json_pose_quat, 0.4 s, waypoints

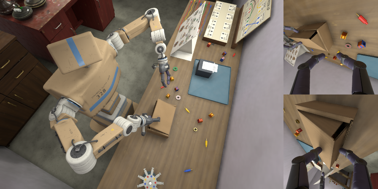R 456 -44 913, 33 54 -78, -89 -9 -44, 46, tips 0 -32 146, 0 31 146. L 451 192 964, 45 -48 -75, 16 87 -46, 30, tips 0 24 146, 0 -23 146. Base. Camera 513 -301 1785, -20 39 -90, 91 41 -3
{"right": {"position": [0.456, -0.044, 0.913], "rotation": [0.330, -0.738, 0.587, 0.042], "gripper": 0.046, "thumb": [0.000, -0.032, 0.146], "index": [0.000, 0.031, 0.146]}, "left": {"position": [0.451, 0.192, 0.964], "rotation": [0.245, 0.022, 0.936, -0.252], "gripper": 0.030, "thumb": [0.000, 0.024, 0.146], "index": [0.000, -0.023, 0.146]}, "base": [0.000, 0.000, 0.000]}

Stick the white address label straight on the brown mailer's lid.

{"right": {"position": [0.445, -0.046, 0.898], "rotation": [0.182, -0.719, 0.646, 0.181], "gripper": 0.052, "thumb": [0.000, -0.035, 0.146], "index": [0.000, 0.034, 0.146]}}
